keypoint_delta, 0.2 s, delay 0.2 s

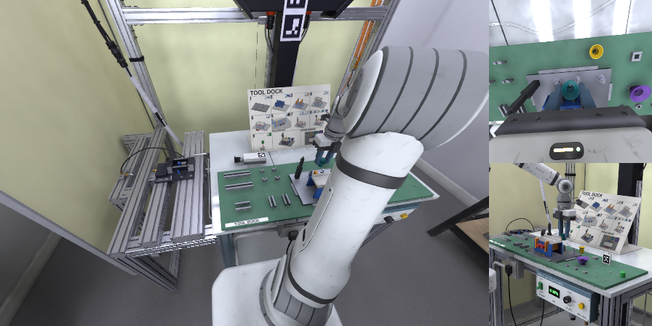R 312 462 492, 0 100 0, 99 0 17, 32. Camera 562, 0 69 72, 100 0 0

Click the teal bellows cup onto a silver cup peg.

R517508493505501500496500499
